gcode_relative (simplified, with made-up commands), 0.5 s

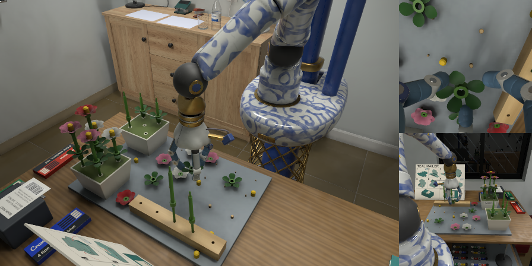R 511 -57 897, 0 0 -100, 97 -26 0, 44, tips 0 -29 147, 27 15 146, -26 15 146. Base. Camera 968 263 1426, -67 -44 -60, -54 84 -1

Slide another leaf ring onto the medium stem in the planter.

G91 G1 X-21.3 Y-97.3 Z56.5 A0.1 B0.0 C-5.5 S40.9
M100 (thumb) 0.0 -1.1 0.0
M100 (middle) -0.9 0.2 0.3
